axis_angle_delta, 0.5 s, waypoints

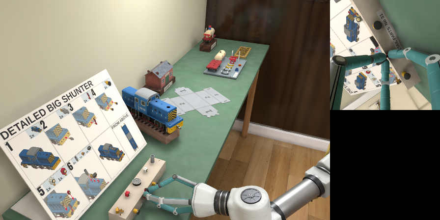R 548 -5 45, 96 4 -28, -17 86 -48, 4, tips 0 -4 199, 12 6 200, -6 5 200. Base. Camera 241 507 676, 39 -77 -51, -89 -45 1

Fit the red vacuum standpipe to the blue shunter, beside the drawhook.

position: -0.2 0.0 0.0; rotation: -0.03 1.00 0.02 4.3; gripper: 0.3; thumb: 0.0 0.9 -0.3; index: 0.0 0.0 0.0; middle: 0.7 -1.0 -0.4
base: 0.0 0.0 0.0
